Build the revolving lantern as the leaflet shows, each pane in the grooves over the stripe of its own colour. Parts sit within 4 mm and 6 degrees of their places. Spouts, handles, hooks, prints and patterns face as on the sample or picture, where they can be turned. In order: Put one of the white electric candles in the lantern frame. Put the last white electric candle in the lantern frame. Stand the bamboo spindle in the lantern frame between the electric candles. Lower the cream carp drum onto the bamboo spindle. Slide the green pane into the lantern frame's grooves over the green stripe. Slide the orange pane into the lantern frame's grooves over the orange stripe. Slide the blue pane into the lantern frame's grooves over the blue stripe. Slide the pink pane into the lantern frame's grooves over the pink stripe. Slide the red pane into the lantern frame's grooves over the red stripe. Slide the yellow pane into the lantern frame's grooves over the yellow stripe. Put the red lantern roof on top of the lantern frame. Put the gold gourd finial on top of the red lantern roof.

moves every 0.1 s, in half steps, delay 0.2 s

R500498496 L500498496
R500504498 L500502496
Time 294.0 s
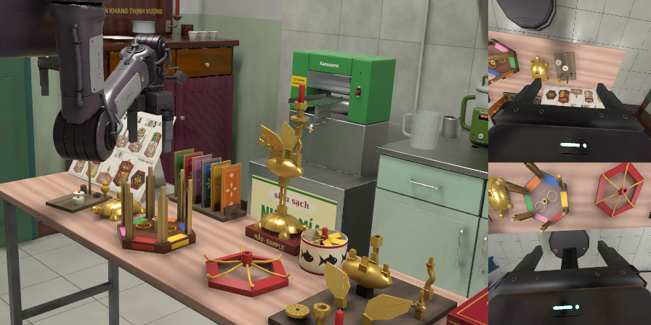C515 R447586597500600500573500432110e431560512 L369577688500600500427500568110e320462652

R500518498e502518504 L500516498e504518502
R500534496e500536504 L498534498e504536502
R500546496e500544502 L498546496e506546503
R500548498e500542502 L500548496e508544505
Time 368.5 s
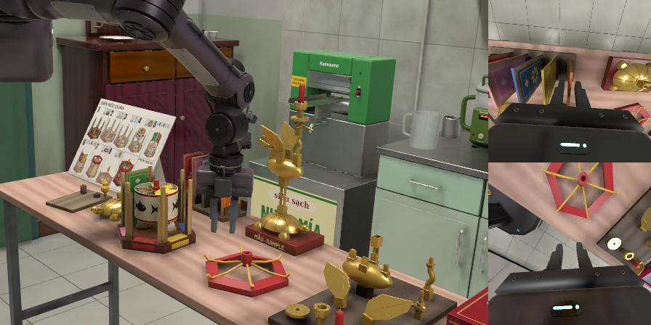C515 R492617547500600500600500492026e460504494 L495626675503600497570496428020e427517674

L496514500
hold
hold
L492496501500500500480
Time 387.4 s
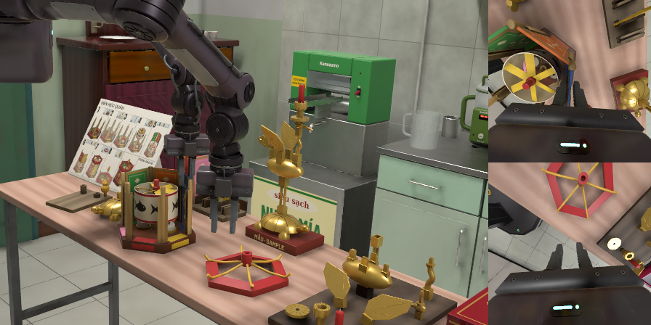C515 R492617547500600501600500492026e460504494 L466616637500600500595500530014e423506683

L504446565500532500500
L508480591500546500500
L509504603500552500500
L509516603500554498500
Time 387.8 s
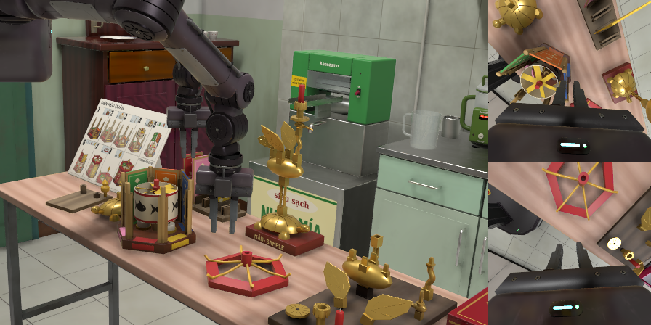C515 R492617546500600501600500492026e460504495 L467604647501600500599499512017e419497689

L509518601500554498500e474506526
L508518599500552498500e474520526
L508518599500552498500e478522520
L509518599500552498500e487520513
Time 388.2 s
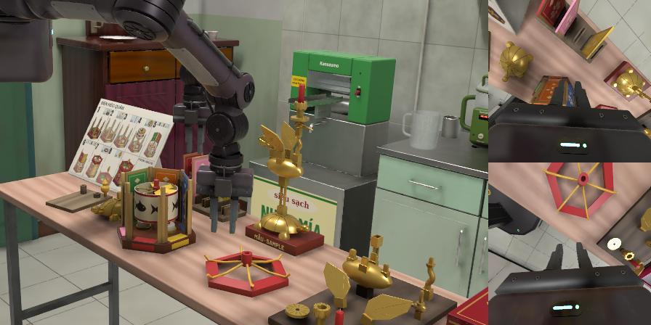C515 R492617547500600500600500492026e460504495 L469607670502600499596498472020e412496696

L510516593500550498500e491526509
L507514583500546498500e495526506
L503512562500534498500e502520502
L503504538500522498500
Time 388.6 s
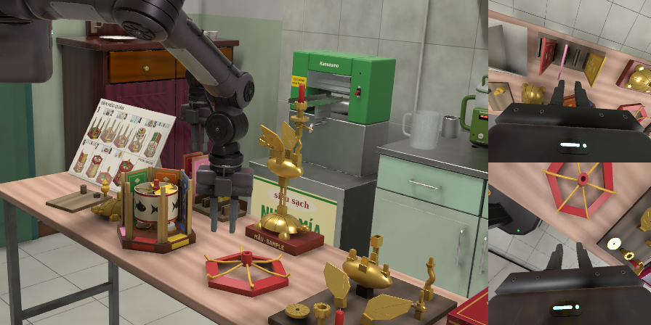C515 R492617547500600500600500492026e460504494 L472612693502600498576497436020e406502700

L498502518
hold
L498498498
L498498498500502500500
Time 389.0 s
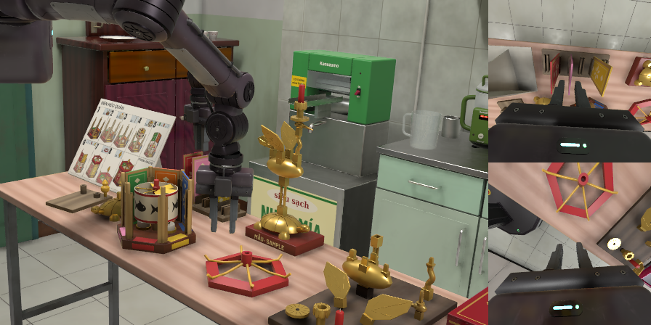C515 R492616547500600500600500492026e460504494 L472613699503600497570496428020e406503701

hold
hold
hold
hold
hold
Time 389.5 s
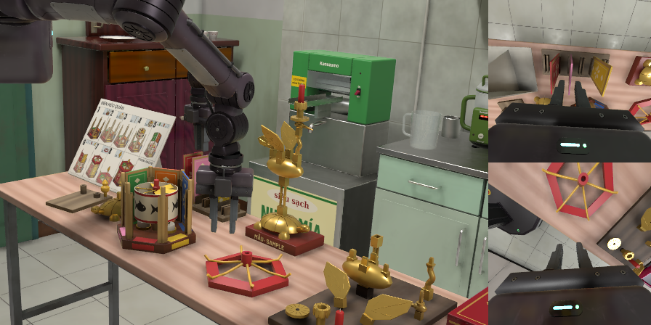C515 R492616547500600500600500492026e460504494 L472613698503600497569496428020e406503700

L496498498
hold
L498498498
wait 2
L498512500
L500526500500498500500
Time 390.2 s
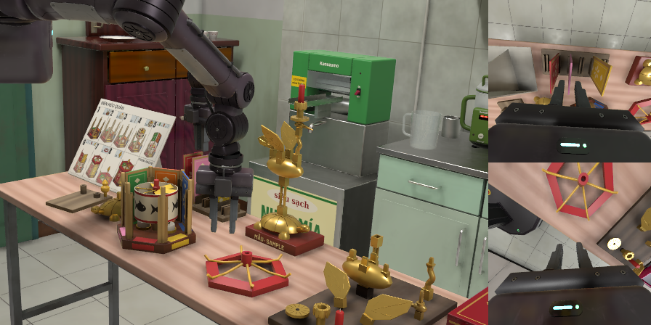C515 R492616547500600500600500492026e460504494 L472613698503600497569496428020e406503700

L500534500
L500534498
L498534498
L498534498
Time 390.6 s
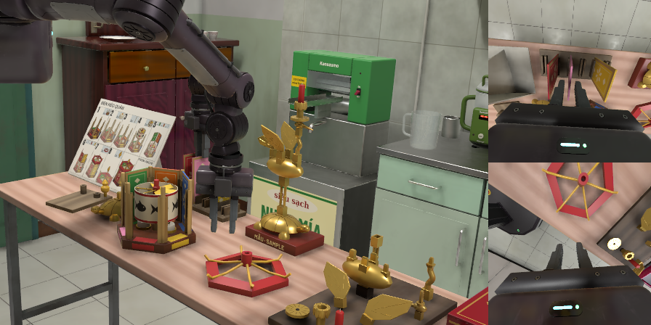C515 R492616547500600500600500492026e460504494 L473619698502600497570496429020e408506699

L500534500
L498532500
L498530498
L498524498e507530487
